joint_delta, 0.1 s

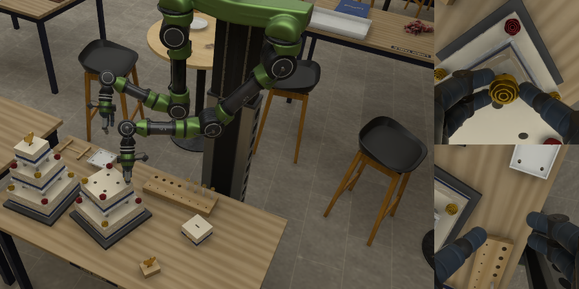R joints 66 -9 126 43 -110 109, 267 -472 1034, 0 0 -100, -92 -38 0, 38, tips 0 -28 145, 12 27 147, -12 27 147. L joints -57 33 61 -38 -92 -89, 458 -244 979, 1 -7 -100, 82 57 -3, 22, tips 0 19 145, 12 -20 146, -12 -19 147. Torso joints 768. Base. Camera 1471 528 2293, -70 -26 -66, -41 91 7

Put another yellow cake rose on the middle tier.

Rt500500500i500500500m500500500 L500501479500517513485t500495499i500505499m500504499
